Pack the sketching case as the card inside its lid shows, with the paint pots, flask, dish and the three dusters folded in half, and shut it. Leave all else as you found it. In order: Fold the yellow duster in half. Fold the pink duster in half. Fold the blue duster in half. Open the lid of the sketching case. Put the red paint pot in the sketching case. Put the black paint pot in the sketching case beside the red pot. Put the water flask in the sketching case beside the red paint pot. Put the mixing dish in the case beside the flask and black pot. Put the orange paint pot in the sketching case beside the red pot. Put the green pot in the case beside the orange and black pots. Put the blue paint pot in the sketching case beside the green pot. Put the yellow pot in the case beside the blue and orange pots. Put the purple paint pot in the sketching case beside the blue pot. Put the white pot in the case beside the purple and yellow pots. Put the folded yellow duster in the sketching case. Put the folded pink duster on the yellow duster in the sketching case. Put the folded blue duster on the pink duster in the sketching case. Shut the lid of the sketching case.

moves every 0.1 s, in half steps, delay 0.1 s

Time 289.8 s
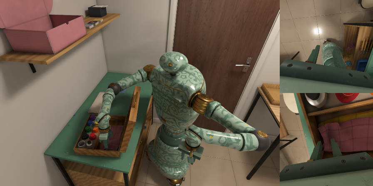C537 R443730407500599485504515599029e450675487 L561708365500600500415500553041e633662362

R495466540510504499500
R494472553510502499504
R496480556510502499500
R498486554510504499500
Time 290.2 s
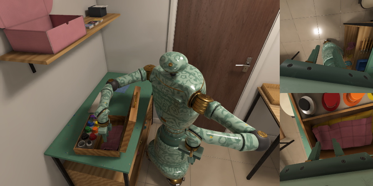C537 R442723416499600492506509599037e447669492 L561708365500600500415500553041e633662362

R501494544508502497500
R502496532506500498500
R501498516
R500498506
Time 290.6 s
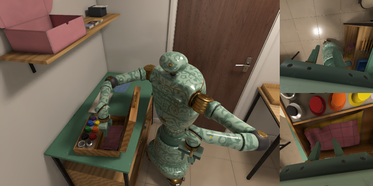C537 R442722424500600496507504600037e444667498 L561708365500600500415500553041e633662362

hold
hold
R499496518
R495494540502498500503
R492490561502496500500
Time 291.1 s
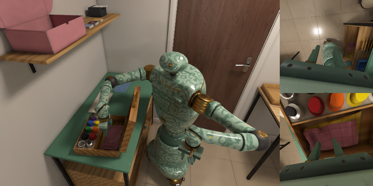C537 R442722426500600497507503600037e444667500 L561709365500600500415500553041e633662362

R491488571502494500500
R489486577502494500500
R490486579502496500500
R490486579504496500500
